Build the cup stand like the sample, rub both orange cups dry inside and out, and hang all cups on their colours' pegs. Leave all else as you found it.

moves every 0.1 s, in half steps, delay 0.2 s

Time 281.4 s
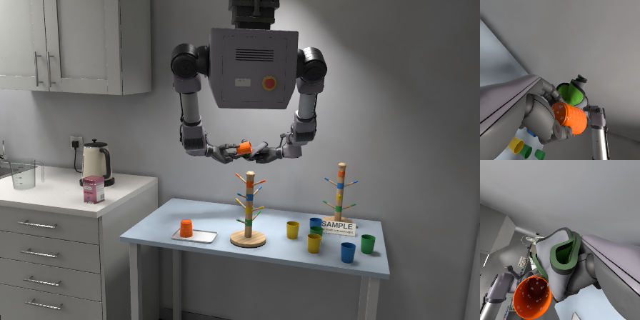C513 R509611771411506454456522587003t517538624i521558626m505556625r488543556l472540551e563571697 L497608761596475484471430435042t514483624i523426625m505425626r488457556l472460550e451580672

R491454497595482488500 L501498502467506505500
R491454489596484490500 L500500500466506503500
R488456482594484491500m500491496 L499498503466506503500
R488458474598482489500 L499498503464506504500
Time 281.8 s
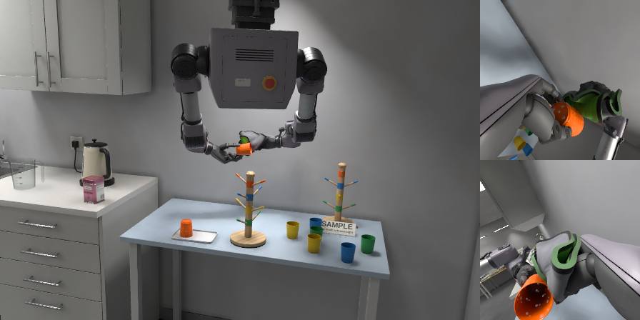C513 R508603771419544461445466577003t518538624i521558626m505555625r488543556l472540551e563574694 L497608761596474486471415455042t514483624i523426625m505425625r488457556l472460550e452578676

R490466466595482488500 L501498502467506505500
R491472461595482488500 L501498502467506505500
R492480455596482490500i499487495 L501496502466508503500
R491486453596482490500 L501496502466506503500
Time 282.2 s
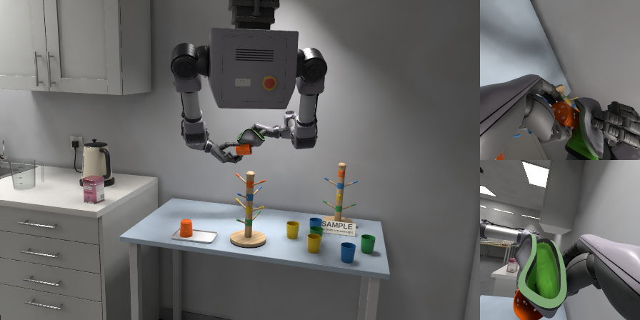C513 R506596766427568492434432532003t518538624i521558626m505555625r488543556l472540551e563580685 L497608761596474488472406479042t513483624i523426625m505425625r488457556l472460550e452574681

R493496449596480490500 L501496502466506503500
R495506448595480488500 L501496502466506503500
R500512457586482492500 L501496502471506502500
R507516462573484495500 L501496502473506503500
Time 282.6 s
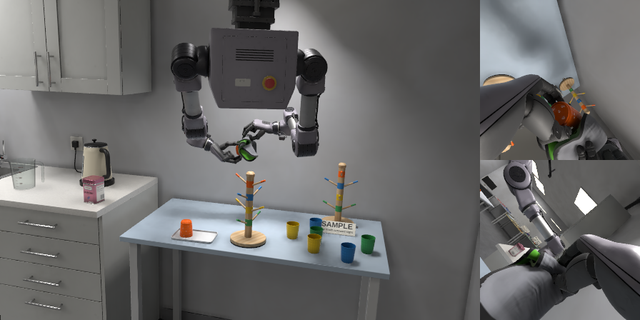C513 R505593758431565531428436475003t519539623i521559626m505555625r488543556l472540551e563585673 L497608761596474490474403504042t513482624i523426625m505425625r488457556l472460550e451568688

R516514470555486500500 L500498500479504501500
R525510479535486503500 L500498500487502502500
R528506491517484508500
R529508500506482513500
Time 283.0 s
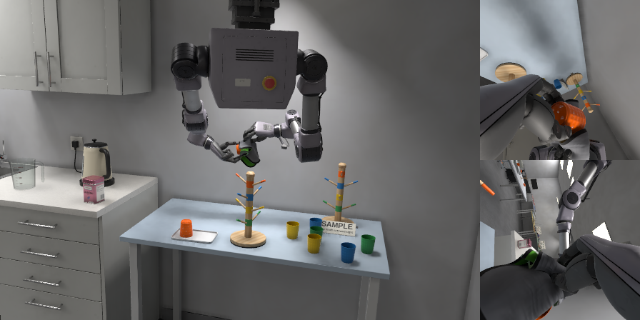C513 R507594752427549548432453444003t519539623i521559626m505555625r488543556l472540551e568587666 L497608761596474492476405519042t514482624i523425625m505425625r488457556l472460550e451563693

R525512510499480517500
R522518512498478518500
R516522513498478518500
R509522513496480517500
